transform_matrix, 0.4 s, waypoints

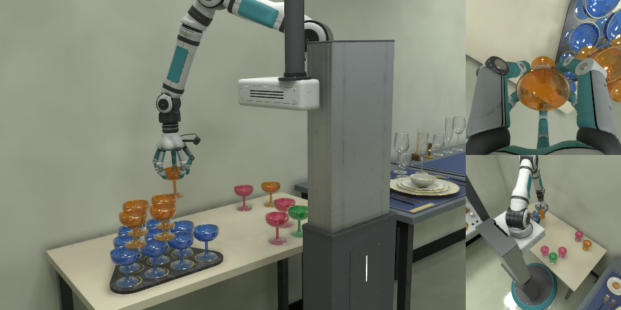R 488 277 1004, -1 -1 -100, 26 97 -1, 79, tips 0 -49 146, 46 -15 146, 28 38 146, -28 38 146, -44 -15 146. Base. Camera -978 1059 1398, 80 -57 -20, -59 -81 -3
matrix: -0.966 0.258 -0.006 0.488 0.258 0.966 -0.007 0.277 0.004 -0.008 -1.000 1.004; gripper: 0.079; thumb: 0.000 -0.049 0.146; index: 0.046 -0.015 0.146; middle: 0.028 0.038 0.146; ring: -0.028 0.038 0.146; little: -0.044 -0.015 0.146
base: 0.000 0.000 0.000

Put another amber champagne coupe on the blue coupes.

matrix: -0.957 0.291 -0.007 0.479 0.291 0.957 -0.005 0.378 0.006 -0.007 -1.000 1.005; gripper: 0.064; thumb: 0.000 -0.034 0.142; index: 0.025 -0.008 0.140; middle: 0.015 0.020 0.140; ring: -0.014 0.022 0.141; little: -0.025 -0.008 0.140
